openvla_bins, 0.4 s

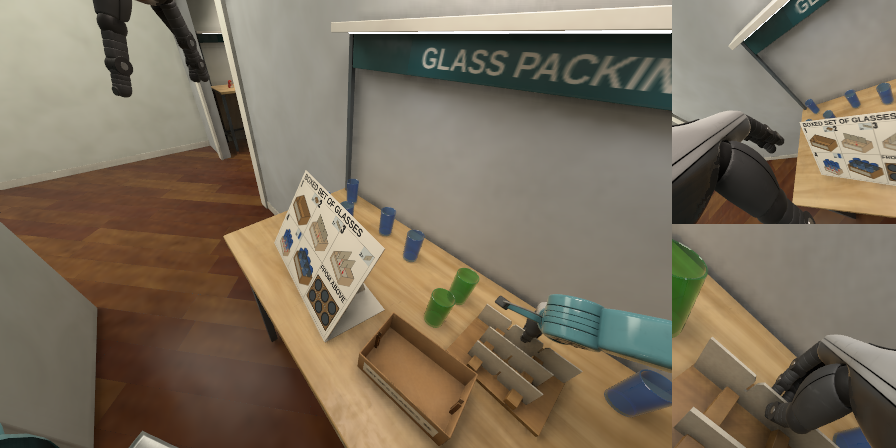R 447 258 553, 0 78 63, 80 -38 47, 5, tips 15 36 124, 21 56 125, 4 56 126. L -215 -185 299, 0 78 62, -28 60 -75, 96, tips 15 12 123, 21 -106 124, 4 -106 125. Base. Camera 616, 0 -78 -63

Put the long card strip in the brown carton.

128 131 130 128 128 128 0 128 132 126 128 126 128 128 126 128 128 128 128 128 128 128 255 128 128 128 128 128 128 128 128 128 128 128 128
